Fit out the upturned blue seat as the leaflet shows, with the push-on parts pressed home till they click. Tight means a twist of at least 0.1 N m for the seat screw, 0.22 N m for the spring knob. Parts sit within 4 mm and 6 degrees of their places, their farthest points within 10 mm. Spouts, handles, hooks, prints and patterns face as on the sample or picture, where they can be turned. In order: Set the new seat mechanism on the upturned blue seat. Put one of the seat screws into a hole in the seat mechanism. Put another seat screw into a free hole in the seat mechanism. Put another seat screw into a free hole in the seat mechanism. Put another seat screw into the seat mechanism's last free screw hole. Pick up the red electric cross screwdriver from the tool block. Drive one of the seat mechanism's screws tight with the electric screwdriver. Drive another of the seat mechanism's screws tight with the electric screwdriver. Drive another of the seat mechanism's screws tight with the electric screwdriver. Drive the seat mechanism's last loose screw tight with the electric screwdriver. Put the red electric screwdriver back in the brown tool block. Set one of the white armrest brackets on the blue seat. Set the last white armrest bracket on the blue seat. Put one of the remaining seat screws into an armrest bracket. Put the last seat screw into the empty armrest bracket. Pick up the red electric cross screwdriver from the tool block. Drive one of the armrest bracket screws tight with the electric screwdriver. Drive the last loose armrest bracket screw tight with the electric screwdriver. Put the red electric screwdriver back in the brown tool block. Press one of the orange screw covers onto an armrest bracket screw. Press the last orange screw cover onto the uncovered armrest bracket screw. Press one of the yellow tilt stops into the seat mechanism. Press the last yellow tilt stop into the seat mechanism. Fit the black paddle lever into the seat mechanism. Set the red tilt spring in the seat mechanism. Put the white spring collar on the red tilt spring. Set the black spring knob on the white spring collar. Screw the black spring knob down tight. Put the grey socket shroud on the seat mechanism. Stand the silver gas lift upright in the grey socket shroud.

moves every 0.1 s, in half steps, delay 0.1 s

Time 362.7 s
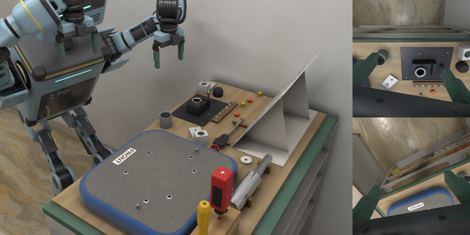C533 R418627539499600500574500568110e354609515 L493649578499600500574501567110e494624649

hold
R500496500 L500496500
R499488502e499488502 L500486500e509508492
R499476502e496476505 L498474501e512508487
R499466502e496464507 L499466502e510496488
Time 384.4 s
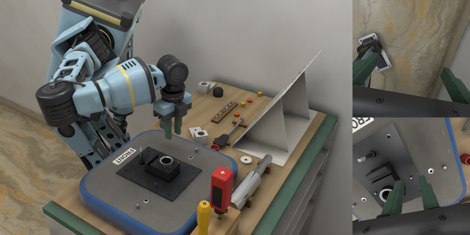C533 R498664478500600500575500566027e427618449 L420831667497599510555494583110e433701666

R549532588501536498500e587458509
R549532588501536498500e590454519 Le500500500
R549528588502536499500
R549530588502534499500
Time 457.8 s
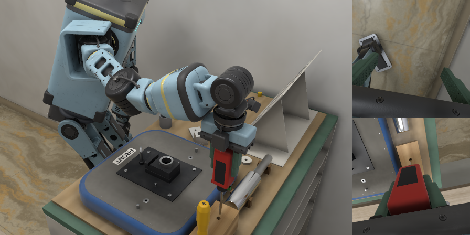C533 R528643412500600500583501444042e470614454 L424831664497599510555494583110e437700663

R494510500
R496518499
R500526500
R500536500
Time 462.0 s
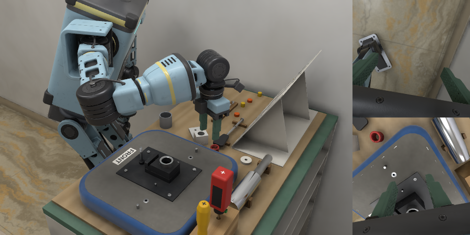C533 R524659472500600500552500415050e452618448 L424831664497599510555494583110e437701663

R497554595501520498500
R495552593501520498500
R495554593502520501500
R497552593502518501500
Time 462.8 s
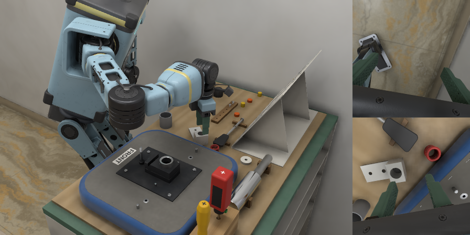C533 R521681511500600500527500404050e469625454 L424831664497599510555494583110e438701664

R500512521e513500506
hold
hold
hold
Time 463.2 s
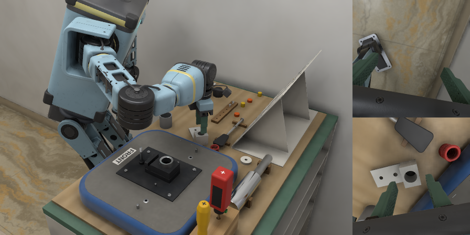C533 R521685517500600500523500403050e473626456 L424831664497599510555494583110e438701663

R500500500
hold
R500506500
R500518500500498500500
R501532502
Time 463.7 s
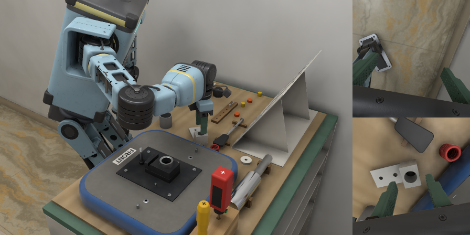C533 R521685517500600500523500403050e473626456 L424831664497599510555494583110e438701663

R501544502
R502544501
R500536500
R500524500
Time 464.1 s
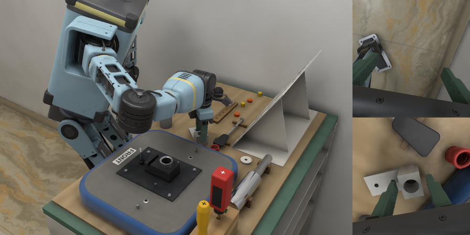C533 R521694517500600500523500403050e473630457 L424831664497599510555494583110e438701663

R498514499
hold
R500500500
R502500501500498500460
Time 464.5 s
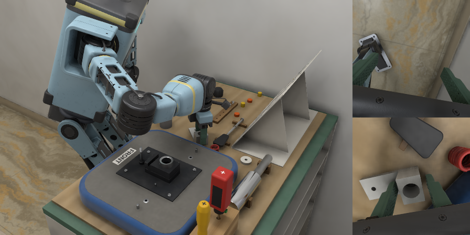C533 R521697517500600500523500403050e473631457 L424831664497599510555494583110e438701663

R502500501500498500460
R500500500500500500460
R500500500500502500490
R500500500500500500490
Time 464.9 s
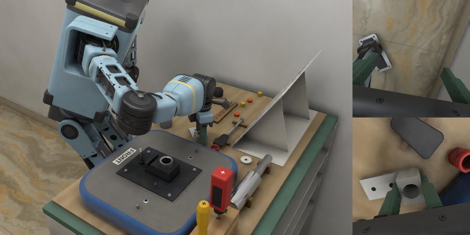C533 R521697517500600500524500403033e473631457 L424831664497599510555494583110e438701663

R500500500500500500490
hold
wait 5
R501488498500490500500
R499478496500480500500
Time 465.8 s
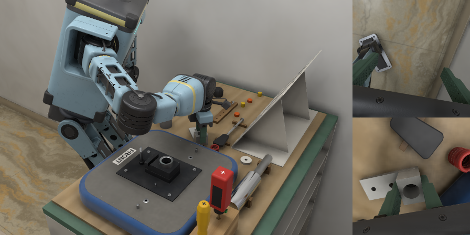C533 R521696517500600500526500404033e473631457 L424831664497599510555494583110e438701663

R500476492500472500500
R500478492500466500500
R502480492500464500500
R503480490500462500500
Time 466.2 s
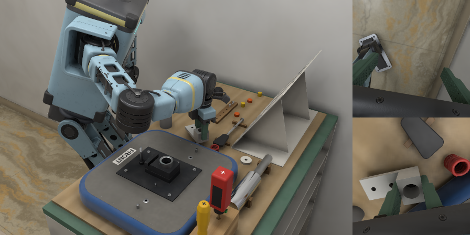C533 R521692515500600500545500411033e472629456 L424831664497599510555494583110e438701663

R503480490500462500500
R501480490500464500500
R501480490499464502500e497486497
R501480490499462502500e497484497
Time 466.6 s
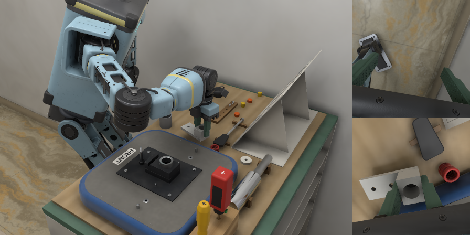C533 R522688513500600500568500427033e471627455 L424831664497599510555494583110e438701663

R500480492500462500500e495486496
R500480492500464500500
R501480490500464500500
R503480490500462500500
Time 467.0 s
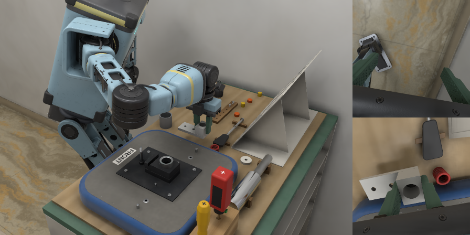C533 R522683511500600500586500449033e470624454 L424831664497599510555494583110e437700663

R503480490500462500500
R502482488500462500500
R502484488499464502500
R502484488499464502500
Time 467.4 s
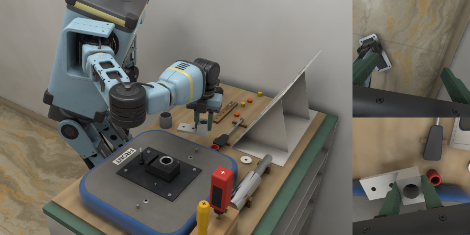C533 R523679508500600501598500478033e468623454 L424831664497599510555494583110e437701663

R502482486500462500500
R503482484500462500500
R502484486500464500500
R502486486500464500500
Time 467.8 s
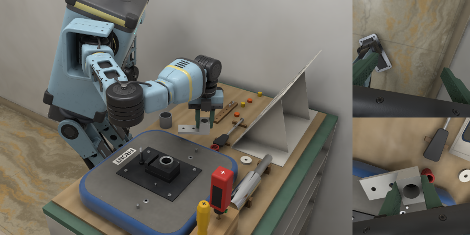C533 R523676506500600501600500503033e467622453 L424831664497599510555494583110e437700663

R503488484500462500500
R501490482500462500500
R501490482500464500500
R503492482500464500500
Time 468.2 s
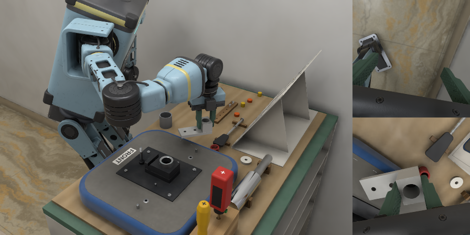C533 R524673502500600501595500531033e465621452 L424831664497599510555494583110e437701663

R503496482500462500500
R503500482500462500500e494492498
R501500482500462500500
R502502480498464499500
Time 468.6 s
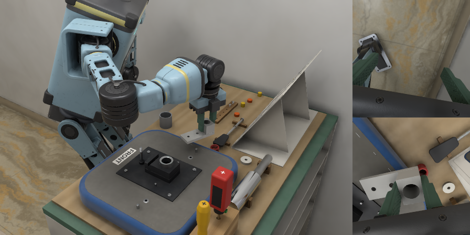C533 R524672498500600501581499559033e462620451 L424831664497599510555494583110e437700663

R502506480498464499500
R504506480500464500500
R503504482500466500500
R503504484500472500500
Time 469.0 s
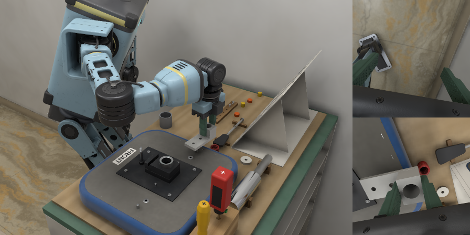C533 R525674494500600501562499578033e461620450 L424831664497599510555494583110e437700663

R500504492500484500500
R501502498500494500500
hold
hold
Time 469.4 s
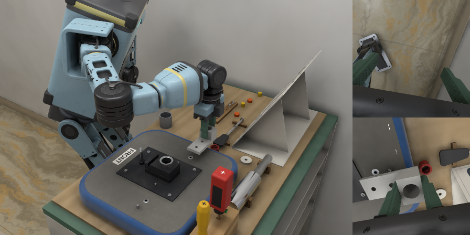C533 R525674492500600501556499583033e460620450 L424831664497599510555494583110e437700663

R493506502499500502500
R486512504
R482514505
R482514503502498501500
R487512502
